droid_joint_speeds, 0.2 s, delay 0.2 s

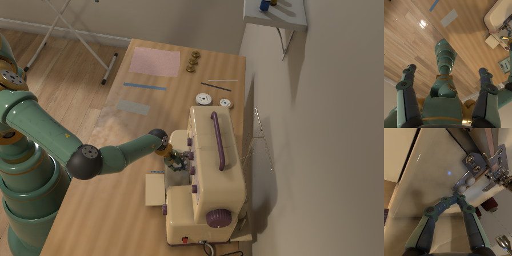R joints 46 70 -66 83 48 -54 19, 409 -449 128, 35 -32 -88, 93 20 30, 0, tips 0 9 92, 0 12 103. L joints 150 5 -121 67 -30 98 -40, 357 -15 566, 0 0 -100, 0 -100 0, 83, tips 0 50 96, 0 -49 97. Torso joints 453. Camera 6 -888 1069, 45 46 -77, 79 -61 10

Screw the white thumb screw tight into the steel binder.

[-0.09, 0.16, 0.00, 0.12, 0.03, 0.10, 0.04, 1.00, 0.000, 0.000, 0.000, 0.000, 0.019, 0.007, 0.02, -0.02, 0.01, 0.01, 0.01, 0.00, 0.02, 0.00, 0.000, 0.000, 0.000, 0.000, 0.000, 0.000, 0.000]
